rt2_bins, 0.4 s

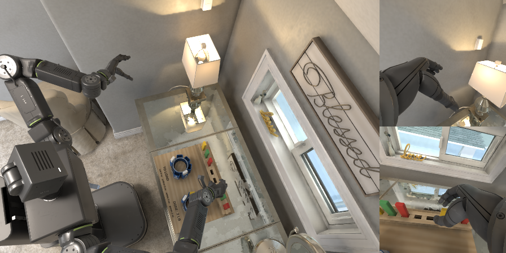R 637 -157 931, 18 46 -87, 92 -38 -1, 30, tips 12 18 104, 20 60 105, 5 61 105, -8 34 56, -18 32 50. L 444 405 1200, 78 2 -62, -21 -93 -29, 81, tips 13 10 103, 18 -89 104, 3 -90 105, -11 -90 102, -24 -88 86. Base. Camera 364 -286 2045, 22 36 -91, 91 -41 6

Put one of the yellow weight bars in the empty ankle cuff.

0 140 116 110 130 128 166 158 128 128 128 128 128 128 128 128 128 128 128 128 128 128 128 128 128 128 128 128 128 0 128 128 128 128 128 128 128 128 128 128 128 128 128 128 128 128 128 128
